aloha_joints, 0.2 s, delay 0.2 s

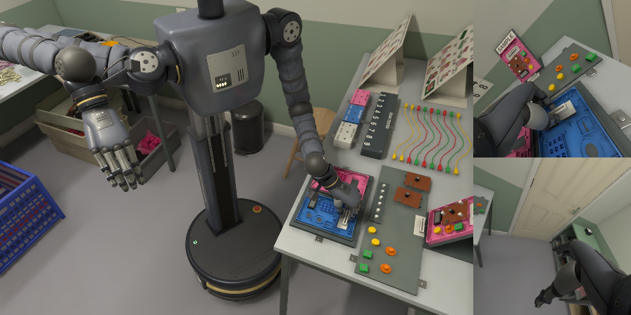R joints 53 124 -32 139 104 -58 31, 330 -370 1266, 0 0 -100, 100 0 0, 96, tips 15 -12 123, 21 106 124, 4 106 125, -13 107 122, -28 104 102. L joints 5 13 -30 99 -25 -79 65, 488 193 836, 6 8 -100, -84 -54 -9, 1, tips 15 -36 125, 16 -59 126, 7 -44 68, -10 -41 61, -21 -40 55. Torso joints 826. Base. Camera 900 -399 1740, -65 33 -68, 51 86 -7
[0.081, 0.233, -0.520, 1.734, -0.431, -1.383, 1.130, 0.01, 0.015, -0.036, 0.125, 0.016, -0.059, 0.126, 0.007, -0.044, 0.068, -0.010, -0.041, 0.061, -0.021, -0.040, 0.055, 0.923, 2.167, -0.557, 2.431, 1.821, -1.011, 0.537, 1.00, 0.015, -0.012, 0.123, 0.021, 0.106, 0.124, 0.004, 0.106, 0.125, -0.013, 0.107, 0.122, -0.028, 0.104, 0.102, 0.826, 0.000, 0.000, 0.000]

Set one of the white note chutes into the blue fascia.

[0.066, 0.242, -0.516, 1.746, -0.413, -1.361, 1.149, 0.00, 0.016, -0.041, 0.123, 0.017, -0.054, 0.124, 0.007, -0.044, 0.068, -0.010, -0.041, 0.062, -0.021, -0.040, 0.055, 0.922, 2.166, -0.557, 2.430, 1.821, -1.011, 0.537, 1.00, 0.015, -0.012, 0.123, 0.021, 0.106, 0.124, 0.004, 0.106, 0.125, -0.013, 0.107, 0.122, -0.028, 0.104, 0.102, 0.826, 0.000, 0.000, 0.000]
